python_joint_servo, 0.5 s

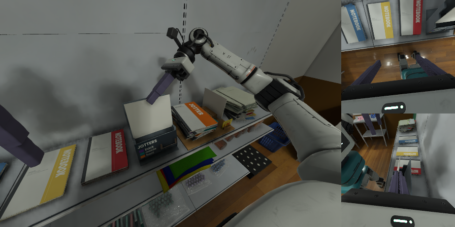R joints 88 48 -63 80 -50 90 -41, 483 -140 223, -12 77 -63, 98 -2 -21, 2. L joints 149 39 -110 107 -43 97 -117, 334 166 263, 0 0 -100, 0 -100 0, 128. Torso joints 392. Base. Head -28 36. Camera 147 -41 416, 71 -38 -59, -47 -88 0
right.servo_j([1.539, 0.842, -1.093, 1.405, -0.865, 1.577, -0.724])
right.gripper.move(0.002)
left.servo_j([2.595, 0.685, -1.911, 1.864, -0.742, 1.701, -2.046])
left.gripper.move(0.128)
torso.move(0.392)
base.move(0.000, 0.000, 0.000)
head.move(-0.486, 0.633)

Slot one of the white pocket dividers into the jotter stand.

right.servo_j([1.521, 0.873, -1.123, 1.453, -0.864, 1.531, -0.740])
right.gripper.move(0.000)
left.servo_j([2.594, 0.684, -1.912, 1.866, -0.743, 1.698, -2.045])
torso.move(0.393)
head.move(-0.485, 0.633)
